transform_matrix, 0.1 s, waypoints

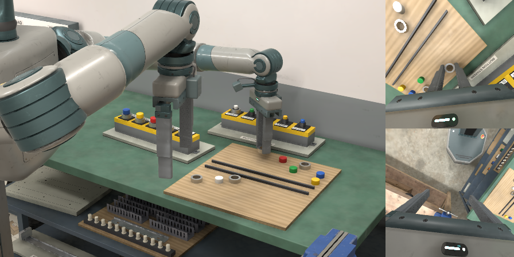R 495 -165 311, 0 0 -100, 0 100 0, 128. L 565 514 43, 0 -1 -100, -54 84 -1, 32. Base. Camera 807 -1221 820, -24 89 -38, 97 25 0
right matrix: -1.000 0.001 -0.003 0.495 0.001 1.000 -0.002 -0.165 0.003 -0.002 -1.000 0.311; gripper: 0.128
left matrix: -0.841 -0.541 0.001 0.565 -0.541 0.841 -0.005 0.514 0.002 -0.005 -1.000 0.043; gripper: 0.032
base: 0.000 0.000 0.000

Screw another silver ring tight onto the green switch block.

right matrix: -1.000 0.000 -0.001 0.495 0.000 1.000 0.000 -0.166 0.001 0.000 -1.000 0.311
left matrix: -0.842 -0.539 -0.009 0.565 -0.539 0.842 0.001 0.515 0.007 0.005 -1.000 0.082; gripper: 0.000
